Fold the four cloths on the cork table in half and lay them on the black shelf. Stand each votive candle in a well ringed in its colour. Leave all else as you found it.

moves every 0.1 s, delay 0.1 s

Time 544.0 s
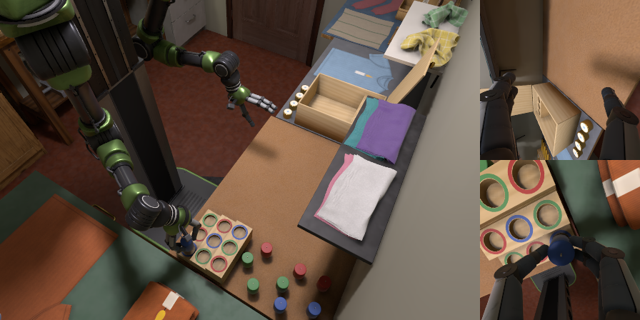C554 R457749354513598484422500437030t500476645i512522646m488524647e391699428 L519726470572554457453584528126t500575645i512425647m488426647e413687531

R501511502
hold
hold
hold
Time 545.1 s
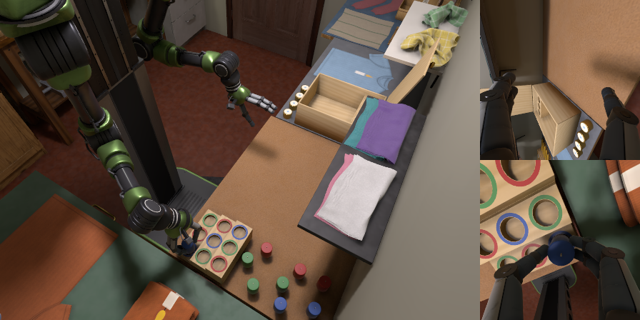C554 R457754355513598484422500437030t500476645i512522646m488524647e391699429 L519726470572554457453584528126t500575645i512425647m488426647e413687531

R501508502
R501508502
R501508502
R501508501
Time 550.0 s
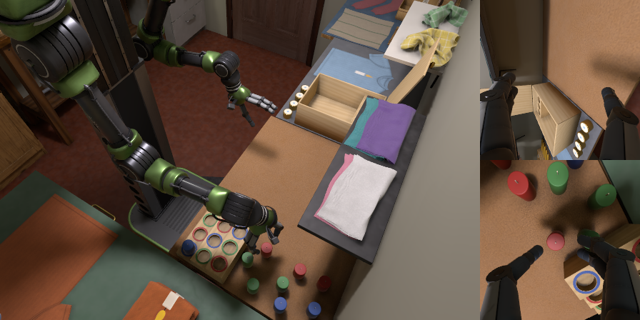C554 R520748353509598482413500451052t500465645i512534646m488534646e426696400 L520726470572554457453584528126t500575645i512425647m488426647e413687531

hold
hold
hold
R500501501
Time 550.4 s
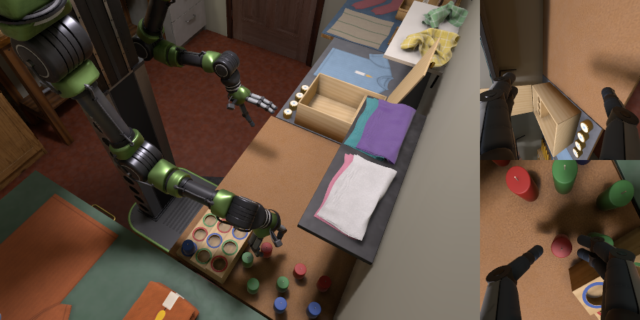C554 R522753353510598482413500451052t500465645i512534646m488534646e427695400 L519726470572554457453584528126t500575645i512425647m488426647e413687531

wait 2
R500503502
R499506503
R499510504
R499512503
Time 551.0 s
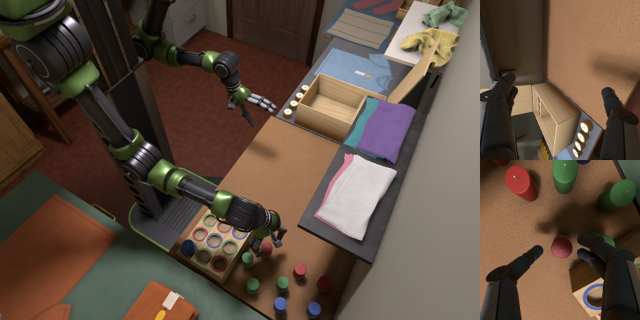C554 R522754353510598482413500451052t500465645i512534646m488534646e427695400 L519726470572554457453584528126t500575645i512425647m488426647e413687531

R499514503
R500514502
R500513502
R500511502
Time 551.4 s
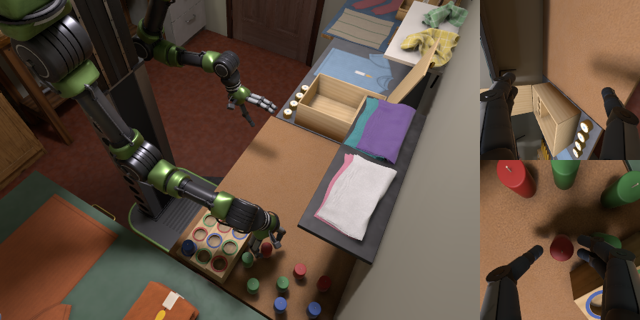C554 R522758354510598482413500451052t500465645i512534646m488534646e427696400 L519726470572554457453584528126t500575645i512425647m488426647e413687531

hold
hold
R500501501
hold
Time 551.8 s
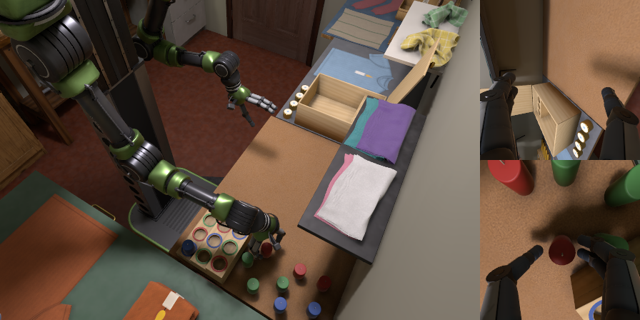C554 R522761354510598482413500451052t500465645i512534646m488534646e428695400 L519726470572554457453584528126t500575645i512425647m488426647e413687531

hold
Rt500504500i500496500m500496500
Rt500505500i500495500m500495500
hold
Rt500505500i500495500m500495500
Rt500505500i500495500m500495500
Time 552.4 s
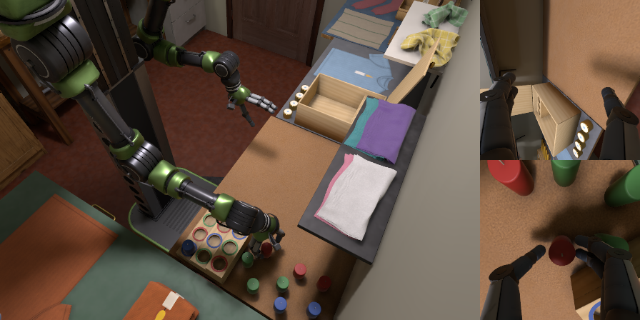C554 R522761354510598482413500451043t500469645i512530646m488530647e428695400 L519726470572554457453584528126t500575645i512425647m488426647e413687531

Ri500495500m500495500
Rt500505500i500495500m500495500
Rt500505500i500495500m500495500
Rt500502500i500495500m500499500
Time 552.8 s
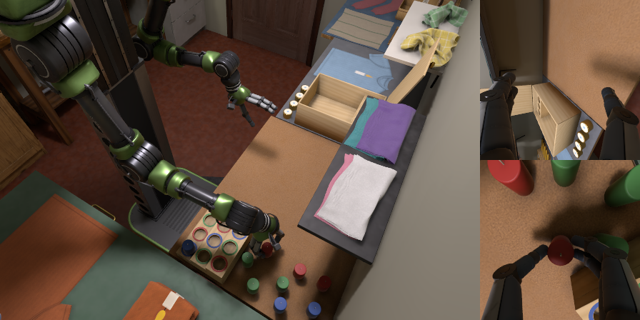C554 R522761354510598482413500451033t500474645i512525646m488525647e428695400 L519726470572554457453584528126t500575645i512425647m488426647e413687531

Rt500499500i500495500
Rt500502500i500499500m500498500
Rt500507498i500497499m500494499
Rt500510497i500496498m500493498
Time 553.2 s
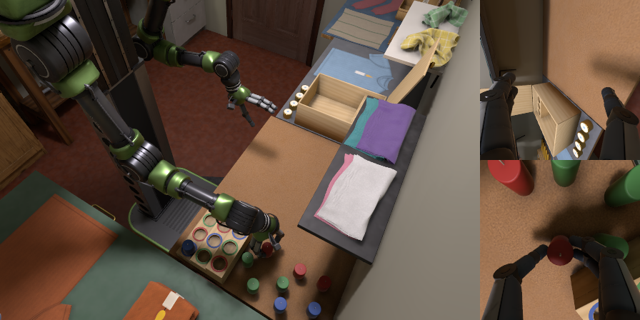C554 R522760354510598482413500451032t500474646i512522647m488525647e428695400 L519726470572554457453584528126t500575645i512425647m488426647e413687531

hold
Ri500495499m500493498
Rt500508498i500494499m500492498
hold
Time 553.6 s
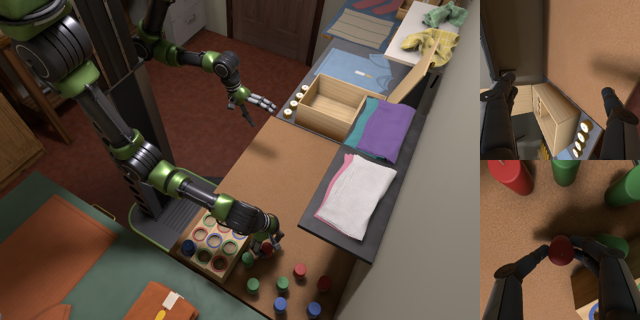C554 R522761354510598482413500451030t500476645i512522646m488525647e428695400 L519726470572554457453584528126t500575645i512425647m488426647e413687531

hold
R500496502t500509498
R500490502i500493498m500491498
R500481502
R499474501
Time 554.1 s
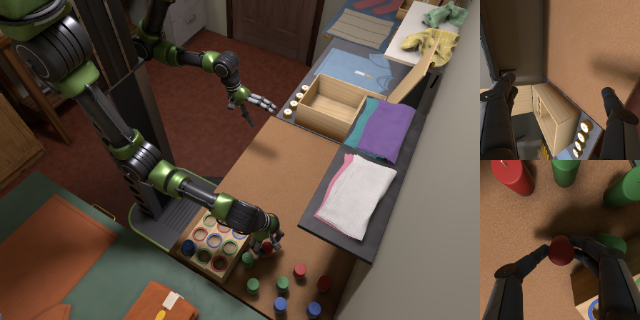C554 R522759354510598482413500451030t500476645i512522647m488525647e427695400 L519726470572554457453584528126t500575645i512425647m488426647e413687531

R497467502
R494462503t500510497
R486459505i500492498m500490498
R477461507501501501500t500511497
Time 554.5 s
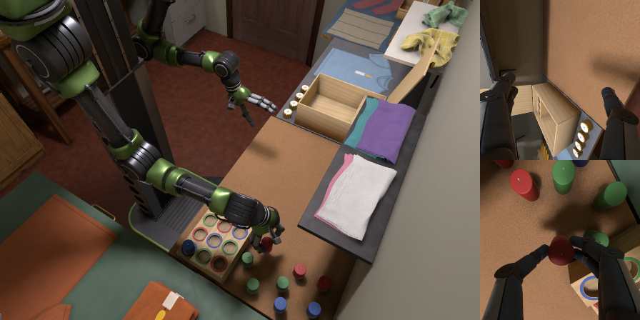C554 R521748354511598481413500451030t500476645i512522647m488524647e426696401 L519726470572554457453584528126t500575645i512425647m488426647e413687531

R468469510m500490497
R461479512
R457489513
R454495514500501500500
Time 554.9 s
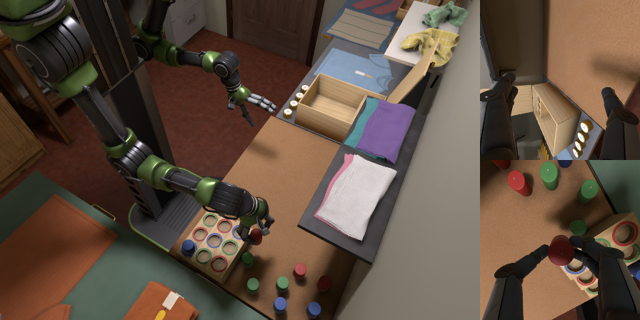C554 R511738357510598482412500452029t500476645i512522647m488524647e420698404 L519726470572554457453584528126t500575645i512425647m488426647e413687531

R453499514
R451500515
R450500515
R450500515500501501500
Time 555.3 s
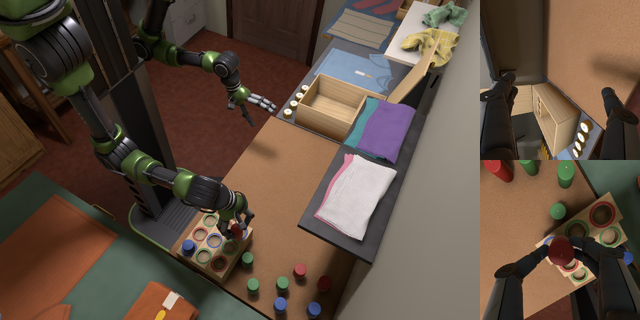C554 R495737360510598482412501453029t500476645i512522647m488524647e407700411 L519726470572554457453584528126t500575645i512425647m488426647e413687531

R451501515
R452501514
R454503514500501501500
R457507513
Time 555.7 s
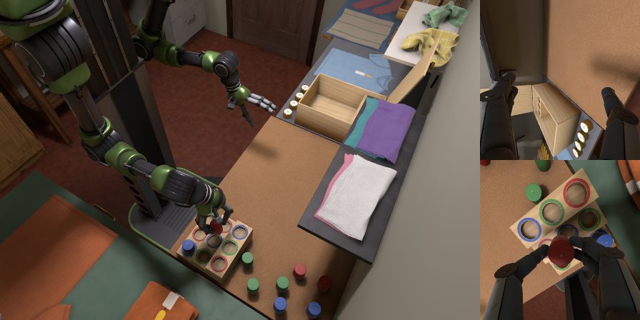C554 R479737364510598482412501453029t500476645i512522647m488524647e394700419 L519726470572554457453584528126t500575645i512425647m488426647e413687531

R463517512
R470526510
R481532507
R490532505
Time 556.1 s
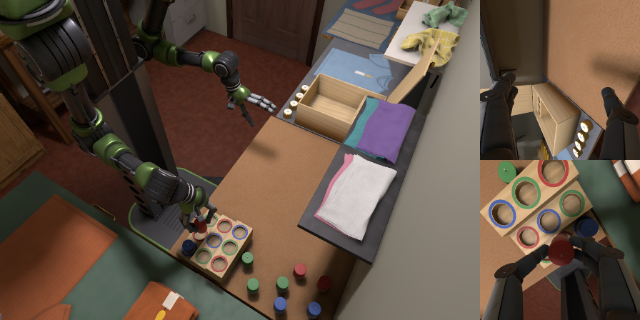C554 R467743368510598482411500454029t500476645i512522647m488524647e384698428 L519726470572554457453584528126t500575645i512425647m488426647e413687531

R497528503
R499522502
R500514502
R501507502499501500500
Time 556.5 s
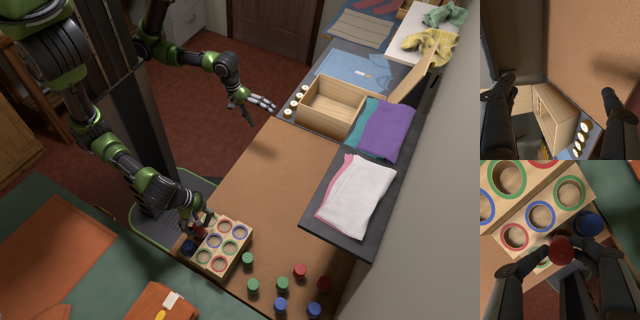C554 R465751368509598482411500454029t500476645i512522647m488524647e382697431 L519726470572554457453584528126t500575645i512425647m488426647e413687531

R501503502
hold
hold
hold
hold
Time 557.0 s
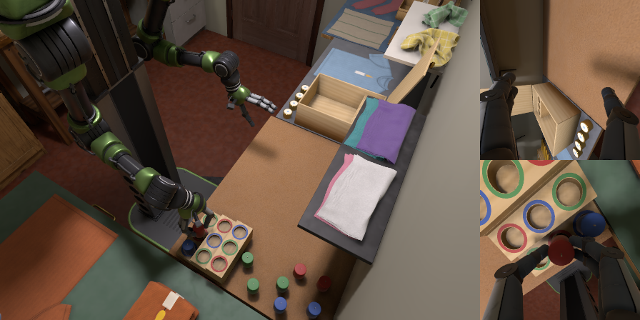C554 R465752368510598481411500455029t500476645i512522647m488524647e381697431 L519726470572554457453584528126t500575645i512425647m488426647e413687531

hold
R502501502
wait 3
R501501501
R502503501
R502505501
R502507501
R502508501
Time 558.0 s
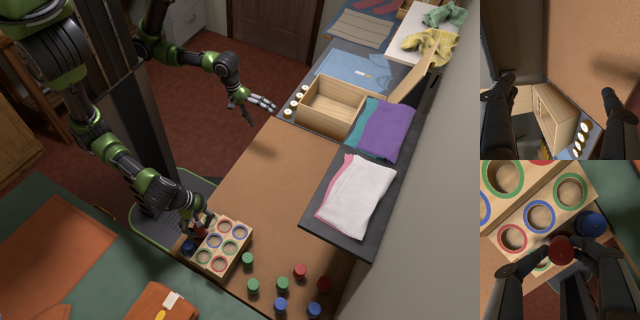C554 R465753368509598481411500455029t500476645i512522647m488524647e382697431 L519726470572554457453584528126t500575645i512425647m488426647e413687531

R501508502
R501508502
R501508502
R501508502
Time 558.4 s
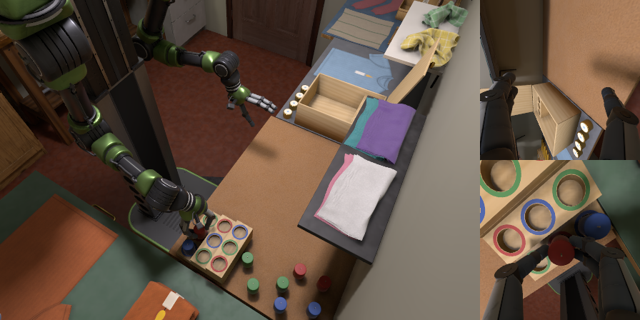C554 R465755368509598481411500455029t500476645i512522647m488524647e382697431 L519726470572554457453584528126t500575645i512425647m488426647e413687531

R501508502
R501507502
R501506502
hold
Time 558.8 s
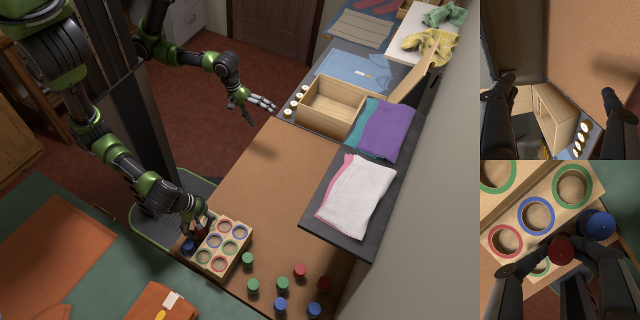C554 R466758368510598481411500455029t500476645i512522646m488524647e382697431 L519726470572554457453584528126t500575645i512425647m488426647e413687531

R501500502500500500500
hold
hold
hold
hold
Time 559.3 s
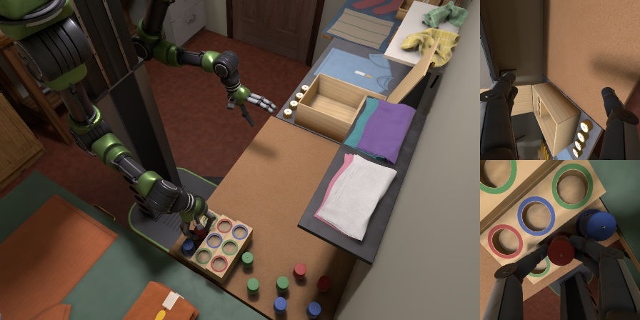C554 R466758368510598481411500455029t500476645i512522646m488524646e382697431 L519726470572554457453584528126t500575645i512425647m488426647e413687531

hold
Rt500507498i500495498m500494498
Rt500502500i500499500m500498500
Rt500499500i500501500m500501500
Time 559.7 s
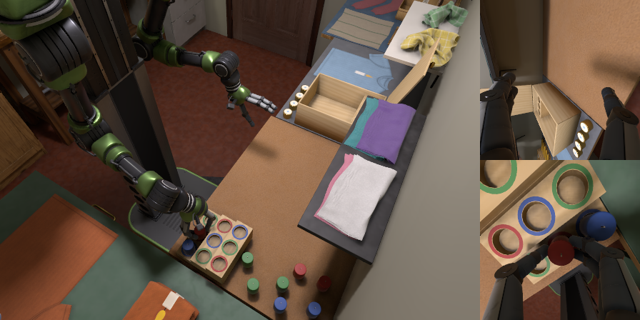C554 R466758368510598481411500455029t500476645i512522646m488524646e382697431 L519726470572554457453584528126t500575645i512425647m488426647e413687531

Rt500497500i500502500m500502500
Rt500497500i500504500m500503500
Rt500495500i500506500m500505500
Rm500503500
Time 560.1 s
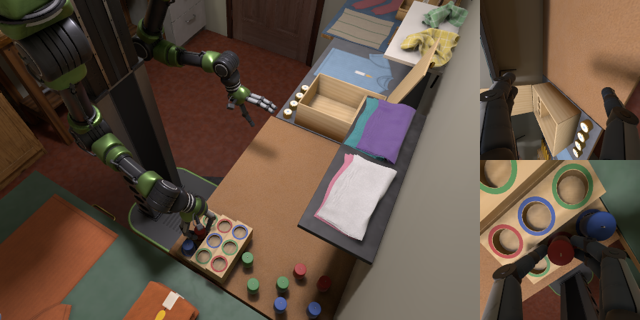C554 R466758368510598481411500455036t500473645i512525647m488527647e382697431 L519726470572554457453584528126t500575645i512425647m488426647e413687531

hold
hold
hold
hold
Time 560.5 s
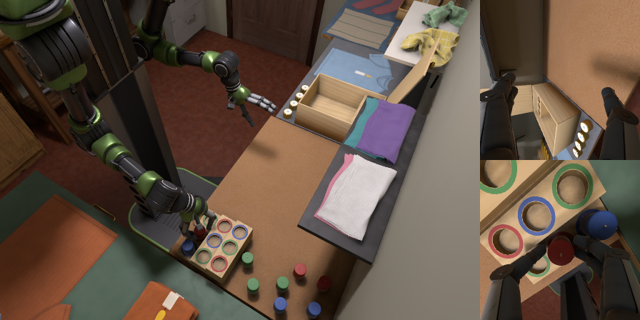C554 R466758368510598481411500455042t500470645i512529647m488529647e382697431 L519726470572554457453584528126t500575645i512425647m488426647e413687531

hold
R501495501
R501489501
R502480500
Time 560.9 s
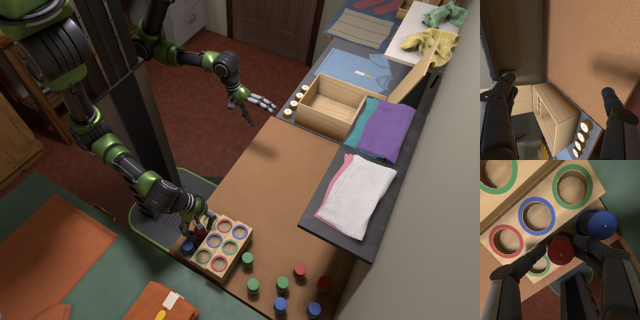C554 R466757368510598481411500455042t500470645i512529647m488529647e382697431 L519726470572554457453584528126t500575645i512425647m488426647e413687531

R505473499501498501500
R514468494501494502500
R523468489502489503500
R531475484503486504500
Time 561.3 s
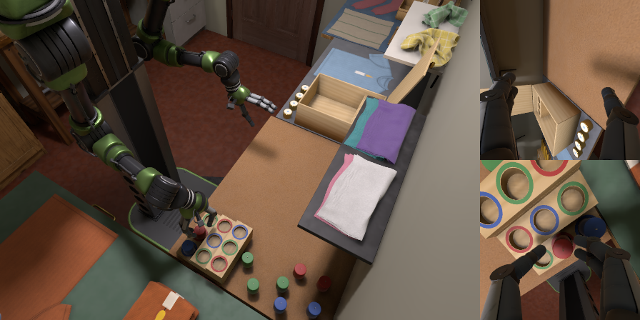C554 R468748367510598482413500452042t500470645i512529647m488529647e383698429 L519726470572554457453584528126t500575645i512425647m488426647e413687531

R536482481504484504500
R537491480504483505500
R535496481504483504500
R533499483504483504500
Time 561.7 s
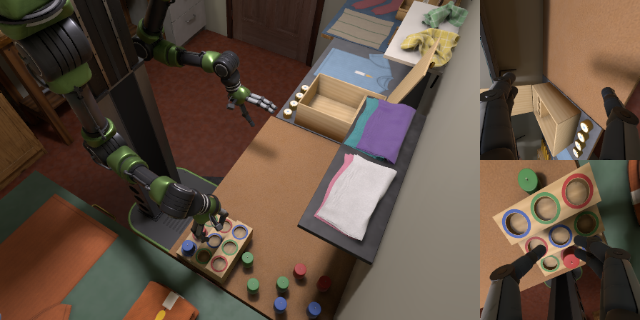C554 R479742361508599488423498437042t500470645i512529647m488529647e397701418 L519726470572554457453584528126t500575645i512425647m488426647e413687531

R532499484504483504500
R531499484504483504500
R531500484503483504500
R530500484503483504500
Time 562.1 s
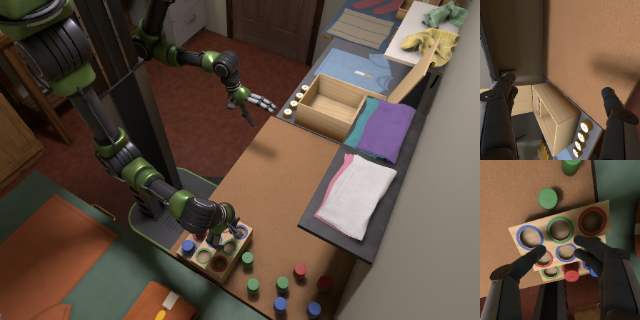C554 R489742355505600494436498423042t500470645i512529647m488529647e411700406 L519726470572554457453584528126t500575645i512425647m488426647e413687531

R530501484503483504500
R531505484503485504500
R531511484503487503500
R527519486503489502500
